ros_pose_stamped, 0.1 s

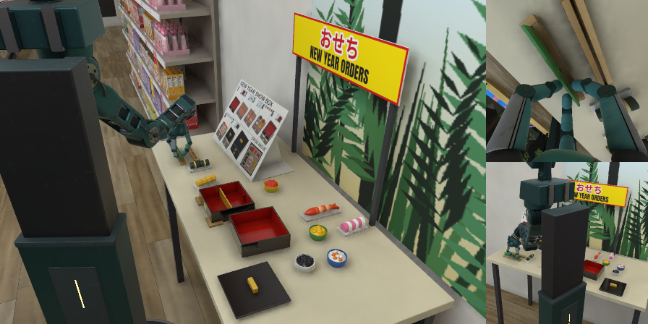R 568 -151 35, 0 0 -100, -64 -77 0, 18, tips 0 -17 152, 15 9 152, -15 9 152. Base. Camera -883 -421 810, 87 0 -49, -1 -100 -2
pose: {position: {x: 0.5678, y: -0.1511, z: 0.0348}, orientation: {x: 0.941, y: -0.338, z: 0.000, w: 0.001}}
gripper: {position: 0.0184}
thumb: {thumb_x: 0.0000, thumb_y: -0.0175, thumb_z: 0.1520}
index: {index_x: 0.0154, index_y: 0.0089, index_z: 0.1524}
middle: {middle_x: -0.0148, middle_y: 0.0086, middle_z: 0.1524}
base: {forward: 0.0000, left: 0.0000, turn_left: 0.000}

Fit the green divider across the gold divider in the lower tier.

pose: {position: {x: 0.5682, y: -0.1514, z: 0.0350}, orientation: {x: 0.941, y: -0.338, z: 0.000, w: 0.001}}
gripper: {position: 0.0108}
thumb: {thumb_x: 0.0000, thumb_y: -0.0136, thumb_z: 0.1520}
index: {index_x: 0.0115, index_y: 0.0069, index_z: 0.1524}
middle: {middle_x: -0.0104, middle_y: 0.0061, middle_z: 0.1524}
